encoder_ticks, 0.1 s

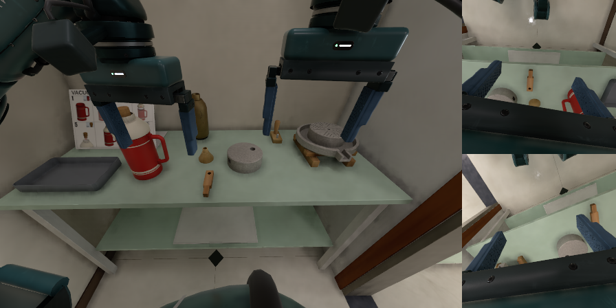R joints 115 23 -68 98 -60 115 -93, 345 -67 1152, 0 0 -100, 0 100 0, 110. L joints 114 45 -67 116 -54 115 -97, 308 170 1126, 0 0 -100, 0 100 0, 110. Torso joints 319. Base. Head 9 36. Camera 114 14 1262, 80 13 -59, 16 -99 0
3353,2308,1270,3166,1363,3358,986,110,3342,2555,1283,3368,1429,3358,947,110,319,0,0,2048,2155,2462

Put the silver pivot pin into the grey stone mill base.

3353,2307,1270,3165,1363,3358,987,110,3342,2557,1283,3368,1429,3358,947,110,319,56,-7,2120,2155,2462
